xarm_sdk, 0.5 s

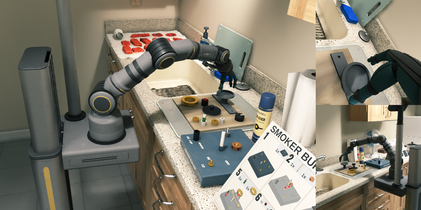R 620 162 1010, 0 0 -100, 86 50 0, 81, tips 12 -10 103, 20 87 105, 6 89 105. Base. Camera 7 -1032 1611, 21 86 -47, 97 -22 4
arm.set_servo_cartesian([620.2, 162.3, 1010.1, -179.9, -0.1, 120.2])
arm.set_gripper_position(850)
arm.move_thumb(12.3, -10.0, 103.3)
arm.move_index(19.9, 87.4, 104.9)
arm.move_middle(5.7, 89.3, 105.5)
base.move(0.0, 0.0, 0.0)

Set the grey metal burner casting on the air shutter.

arm.set_servo_cartesian([621.2, 162.3, 985.9, -181.9, 0.2, 120.3])
arm.set_gripper_position(845)
arm.move_thumb(12.4, -10.4, 103.7)
arm.move_index(19.9, 89.0, 104.8)
arm.move_middle(5.7, 89.5, 105.5)
